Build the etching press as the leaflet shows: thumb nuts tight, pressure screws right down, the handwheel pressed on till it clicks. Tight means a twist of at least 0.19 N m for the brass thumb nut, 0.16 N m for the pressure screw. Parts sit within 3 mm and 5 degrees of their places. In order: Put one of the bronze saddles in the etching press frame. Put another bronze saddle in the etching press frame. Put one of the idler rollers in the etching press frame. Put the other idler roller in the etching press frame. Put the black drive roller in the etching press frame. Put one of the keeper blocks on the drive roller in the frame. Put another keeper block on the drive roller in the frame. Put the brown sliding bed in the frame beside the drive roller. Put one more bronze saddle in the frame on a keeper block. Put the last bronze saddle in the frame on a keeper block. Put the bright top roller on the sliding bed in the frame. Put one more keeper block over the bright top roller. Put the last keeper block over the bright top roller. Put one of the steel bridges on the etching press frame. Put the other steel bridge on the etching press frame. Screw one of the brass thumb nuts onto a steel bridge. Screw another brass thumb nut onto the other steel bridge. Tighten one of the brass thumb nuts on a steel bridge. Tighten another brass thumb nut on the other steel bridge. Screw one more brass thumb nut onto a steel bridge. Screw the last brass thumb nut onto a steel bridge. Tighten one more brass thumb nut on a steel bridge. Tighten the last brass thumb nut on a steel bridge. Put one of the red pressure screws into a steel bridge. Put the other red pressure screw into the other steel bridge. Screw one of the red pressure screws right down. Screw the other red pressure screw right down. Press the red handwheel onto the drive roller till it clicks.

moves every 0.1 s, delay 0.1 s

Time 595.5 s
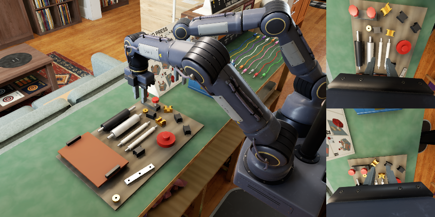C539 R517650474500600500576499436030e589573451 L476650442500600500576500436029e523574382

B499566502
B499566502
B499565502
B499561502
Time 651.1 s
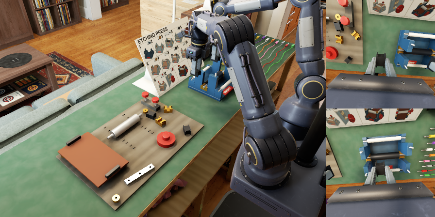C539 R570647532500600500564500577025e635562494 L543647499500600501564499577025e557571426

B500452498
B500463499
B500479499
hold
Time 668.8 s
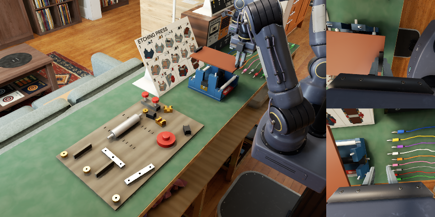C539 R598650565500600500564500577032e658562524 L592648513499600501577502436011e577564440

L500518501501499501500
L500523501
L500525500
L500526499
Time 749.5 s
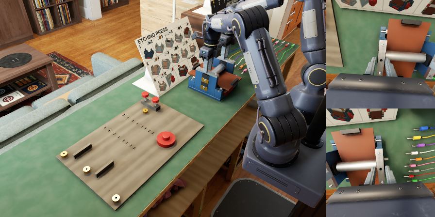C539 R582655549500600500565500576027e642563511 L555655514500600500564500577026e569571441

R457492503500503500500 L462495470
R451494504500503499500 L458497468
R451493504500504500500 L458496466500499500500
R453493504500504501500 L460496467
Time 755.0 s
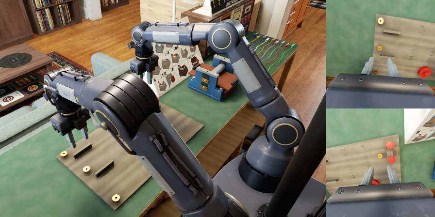C539 R484655475500600500571500570039e551580436 L435655393500600500561500579038e485570338

R499539500500499500504 L500540498500499500500
R500543500500499500500 L501543497
R500540500500499501500 L501540498
R500533499500499501500 L501532499
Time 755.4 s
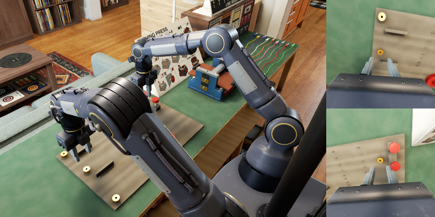C539 R483672475500600500570500571033e547585439 L434672392500600500561500579038e481575342

R500523499 L501523499
R500512499500499500500 L501512499
R501503500 L501503499
hold
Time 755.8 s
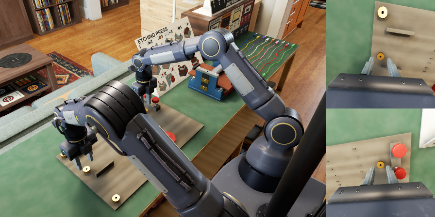C539 R483679475500600500569500572033e546588440 L434679392500600500561500579038e479577344

hold
hold
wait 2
R501507499500503500500 L501507500500499500496
R501515500500506500500 L501514500
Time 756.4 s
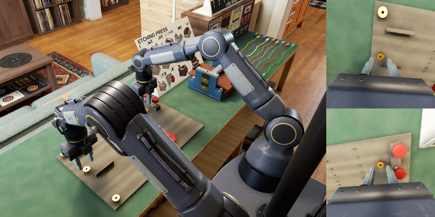C539 R483680475500600500570500571033e545588440 L434680392500600500560500580038e479577344

R501517500 L501517499
R501514500500502500500 L501514499500500501506
R501513499 L501513499
R501511499 L501512500
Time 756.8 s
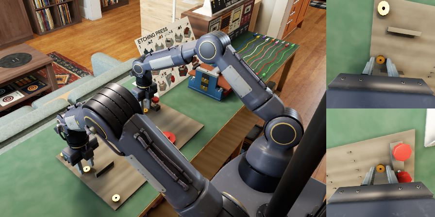C539 R483687475500600500573500568033e543591441 L434687392500600500560500580034e477580346

R501507500
L501502499
hold
R501499499500500501468 L501499500500500500466
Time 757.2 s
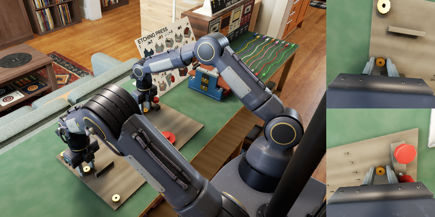C539 R483689475500600500573500568033e543592441 L434689392500600500560500580034e476581347

R501499499
L501499500
hold
hold
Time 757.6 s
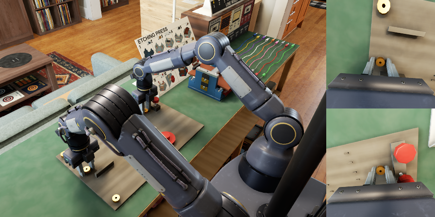C539 R483689475500600499573501568024e543592441 L434689392500600500560500580024e476581347

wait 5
L500499499
hold
hold
hold
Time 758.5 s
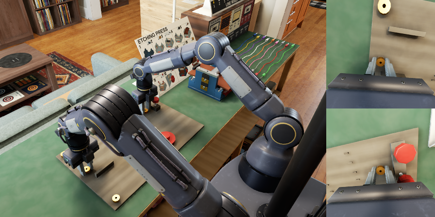C539 R483689475500600500573501568024e543592441 L434689392500600500560500580023e476581347

R501487500 L501487499
R501474500 L501475499
R501462499 L501463500
R501456499500499499500 L501457500500499500500
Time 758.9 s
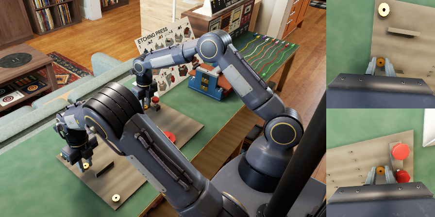C539 R483680475499600500573501568024e546588440 L434680392500600500560500580023e479577344

R502450499500496499500 L503451502500497500500
R506450497500491500500 L506450505500493500500
R512462494500479500500 L514461513500481500500
R517476491500468500500 L522473521500470500500
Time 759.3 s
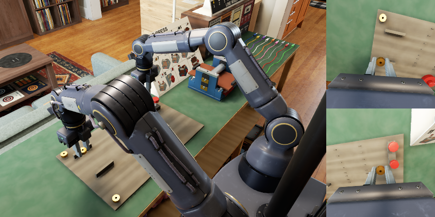C539 R485660474500600500562500579024e552580437 L437661395500600500548500588023e485570341

R519488491500463500500 L526485526500464500500
R520492490500462500500 L527491527500462500500
R520494489500462500500 L527494526500462499500
R520495490500461500500 L528493527500462499500
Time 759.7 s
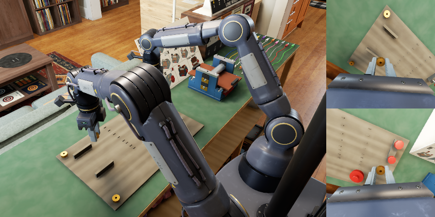C539 R493657470500600500510500599024e561573438 L448656406500600500496500600023e493569349

R519495490500462499500 L527493526500462500500
R519495490500462499500 L527494527500462501500
R519494489500461500500 L527494526500462500500
R520494490500462500500 L527493526501462500500
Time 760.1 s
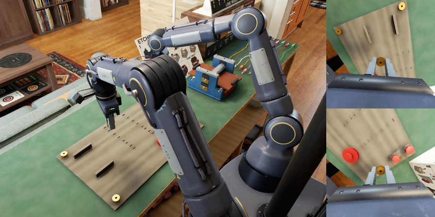C539 R501655466500600500455500589024e570570439 L459653418500600499443501582023e501569357

R520495490500462500500 L526494526501462500500
R519495489500462500500 L526494526500462500500
R519495489500462500500 L527494526500462500500
R519494490500462499500 L526494525500464500500
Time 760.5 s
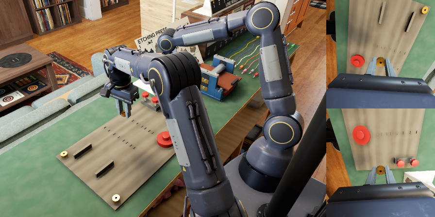C539 R509653462500600500414500551024e580566439 L470651430500600500408500538023e510571366

R519494490500462499500 L522495520500470500500
R518495489499462499500 L516496515500477500500
R519495489499462500500 L508497508501487500500
R518494490500463500500
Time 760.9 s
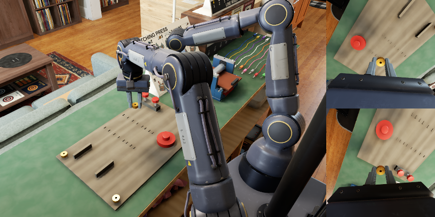C539 R518651458501600500400501496024e588564438 L477650437500600500400500505023e515573371

R515495491500469500500 L500499498500499500500
R511497493500477500500
R507498496500487500500
R502498497
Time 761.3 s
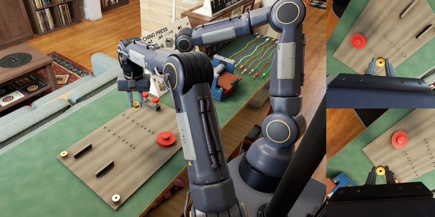C539 R523650455500600500408500462024e593563437 L477650437500600500400500504023e515573371

hold
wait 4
R500499498 L500499498
hold
hold
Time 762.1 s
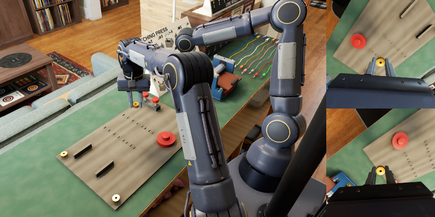C539 R522650455500600500408501462024e593563436 L477650437500600500400500504023e515573371

hold
B500498500
B500492500
L501499499 B500483500
B500472500
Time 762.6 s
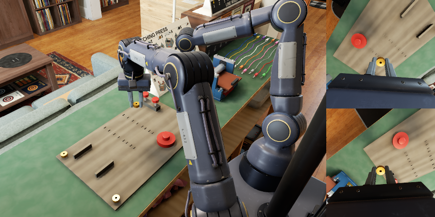C539 R524649457501600501408501462024e595563439 L479650439501600500400501504023e518573373

B501463500
B501456500
B500449500
B500444500
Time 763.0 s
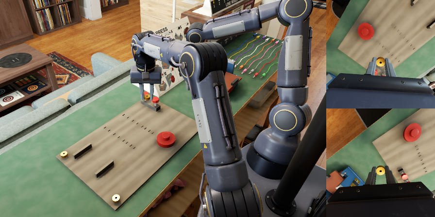C539 R536650472501600500408501462024e607563453 L491650454500600500400500504023e529573388

R501499499 B501438499
B501434499
B501432500
B501430500
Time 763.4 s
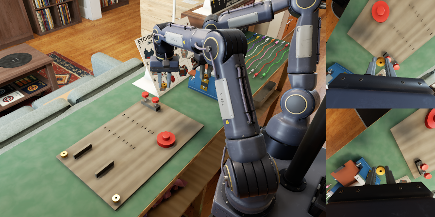C539 R554650493500600500408501462024e625563475 L509650475500600500400500504023e547573409

B501428500
B500430499
B500434499
B501437500
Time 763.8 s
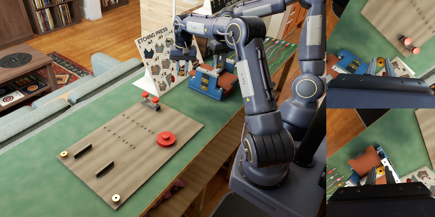C539 R573650516500600500408500462024e644563498 L528650499500600499400500505023e566573432

B501443500
B500450500
B500458500
B501464500
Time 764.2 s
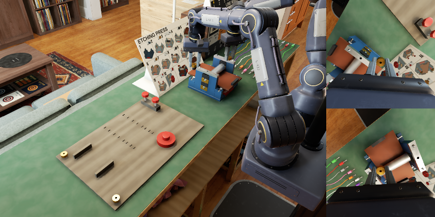C539 R587650533500600500408500462024e658563515 L542649515500600500400500504023e580573449

B501473499
B500482500
B500492500
hold
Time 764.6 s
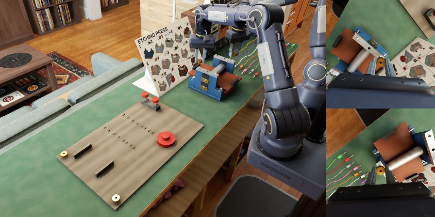C539 R593650540500600500408500462024e663563521 L548650522500600499400500505023e585573456

hold
hold
hold
hold
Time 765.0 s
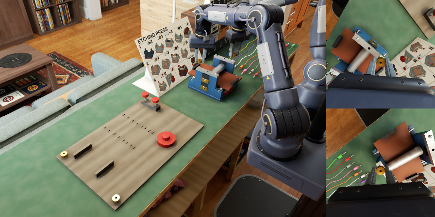C539 R592650540500600500408501462024e663563521 L547650522500600500400500505023e585573456

hold
R501508501 L501508500500501500500
R501515503500499500500 L502515502
R501512502 L502512502
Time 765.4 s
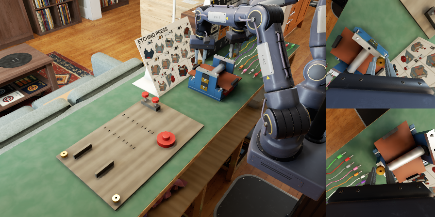C539 R593653541501600500408501461024e662564523 L548653523500600499400500506023e585574457

hold
L501499498
hold
hold
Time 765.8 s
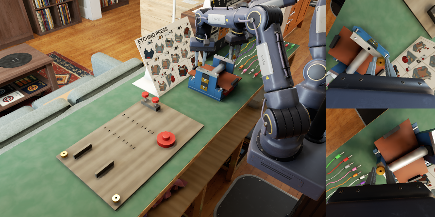C539 R593654541500600500408500461024e662564523 L548654523500600499400500505023e585574457

hold
R499501499 L500501499501501500500
R499502499 L500502499
R500504499 L500504499
R501504498 L500504499
hold
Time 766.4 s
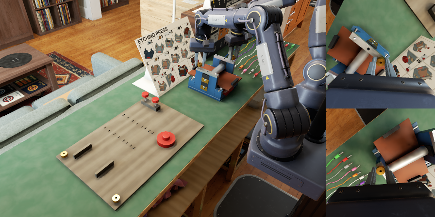C539 R593656541501600500408501461024e661564523 L548656523500600500400500506023e585575457

R500500499 L500500498
L500499498500500500500
hold
L500499499
R500500499 L500501499
R500501499500504500500 L500501499500504500500
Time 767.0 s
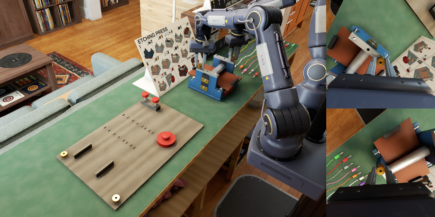C539 R593656541501600500408501461024e661564523 L548656523500600500400500506023e585575458

R500501499500525500500 L500501499500524500500
R500500499501547500500 L500500499500547500500
R500500499501558500500 L500500499500558500500
R500500499500559500500 L500500499500559500500
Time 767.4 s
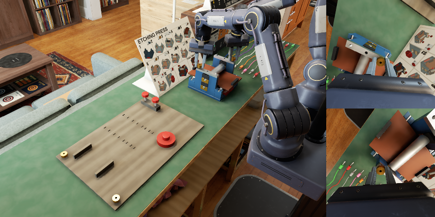C539 R593656541500600500400500506024e660563521 L548656523500600500413500550023e581574456

R500500499500560500500 L500500499500560500500
R500500499500560500500 L500500498500560500500
R500500498500560500500 L500501498500560500500
R501500498500559500500 L500501498500559500500
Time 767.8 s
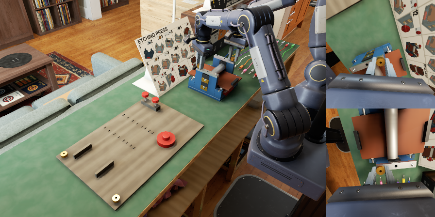C539 R593656541500600500441501581024e659562518 L548656523500600500484500599023e575574453

R501500498500560500500 L500501498500559500500
R501501498500560500500 L500501498500560500500
R501501498500559500500 L500501498499559500500
R500501498500559500500 L500501498499559500500
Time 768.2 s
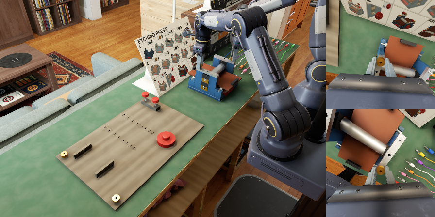C539 R593656541500600500526500597024e657560515 L548656523500600500566500575023e569575450

R500501498500559500500 L500501498500559500500
R500501497499560500500 L500501498500559500500
R500501497499559500500 L500501498500559500500
R500501497500558500500 L500501498500559500500
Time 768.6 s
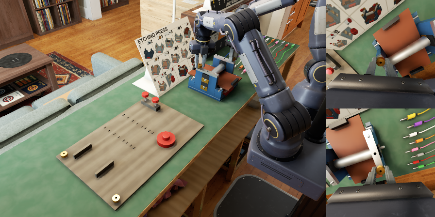C539 R593657541499600500591501541024e655559512 L548656523500600500600500497023e563577448

R500501497500559500500 L500501498500559500500
R500501497499560500500 L500501498500560500500
R499501497499559500500 L500501498500559500500
R499501498500559500500 L500501498500559500500
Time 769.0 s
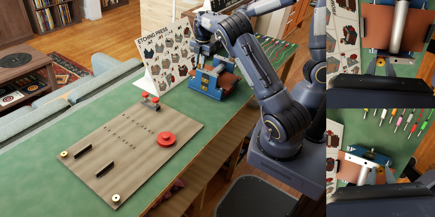C539 R593657541499600500590501456024e652558508 L548656523500600501561500421023e558580447

R499501498500559500500 L500501498500559500500
R499501498500559500500 L500501499500559500500
R499501498500560500500 L500501499500560500500
R499501498500556500500 L500501499500556500500
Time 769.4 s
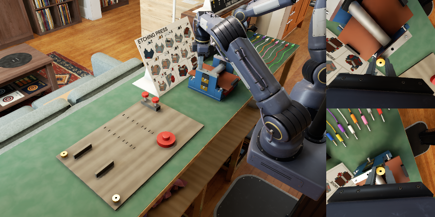C539 R593657541500600500523501403024e648557503 L548656523500600500478500402023e553583446

R499501498500535500500 L500501499500535500500
R499501498500513500500 L500501499500514500500
hold
hold
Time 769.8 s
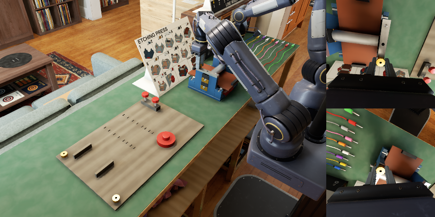C539 R593657541500600501481501402024e647557501 L548656523501600500439500421023e551585446

R499501498500500501514 L500501499500499500514
R499501498500500501507 L500501499500499500507
hold
R499501498500499500500
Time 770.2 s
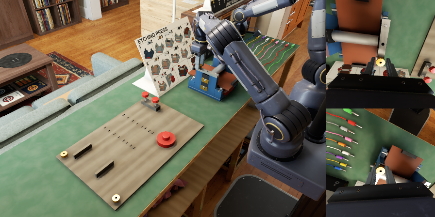C539 R593657541500600501480501402024e647557501 L548657523501600500439500421036e551585446

hold
hold
R501499499500496500500 L501499498500496500500
R501499499500475500500 L501499498500475500500
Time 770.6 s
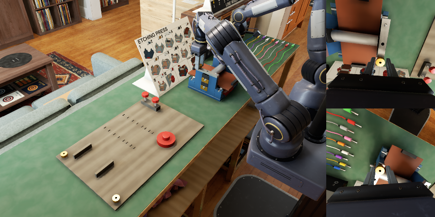C539 R592657541500600500483500401031e647557501 L548657523501600500441500419030e551585446

R501499499500453500500 L501499499500454501500
R502499499500443500500 L501499499500444501500
R502499499500440500500 L501499499500440500500
R501499498500441500500 L501499499500441500500
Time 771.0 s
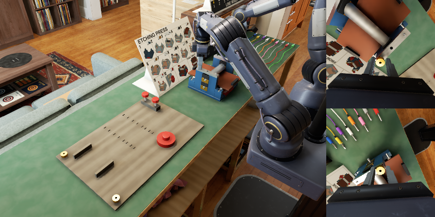C539 R593657541500600500557500418031e651558506 L548657523500600500514500401030e556581446

R501499498500441500500 L501499499500441500500
R501499499500442500500 L501499499500441500500
R501499500500440500500 L500499499500439500500
R501499500500441500500 L500499499500441500500
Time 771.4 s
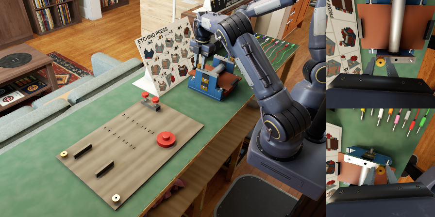C539 R593657541500600500600500491031e654559510 L548657523500600500585500448030e561578448

R500499499500440500500 L501499499500440500500
R500499499500439500500 L501499499500440500500
R500499499500440500500 L500499499500440500500
R501499499500441500500 L500499499500441500500
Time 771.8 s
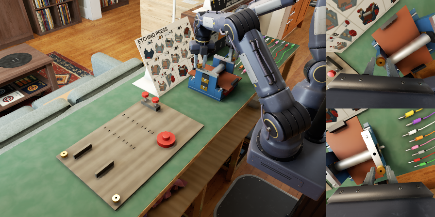C539 R593657541500600500570501571031e656560514 L548657523500600500594500533030e567576450

R501499499500440500500 L501499499500440500500
R500500499500442500500 L501499499500442500500e510498505
R500500499501441500500 L500499499500441500500
R500499499501440500500 L500500499500440500500
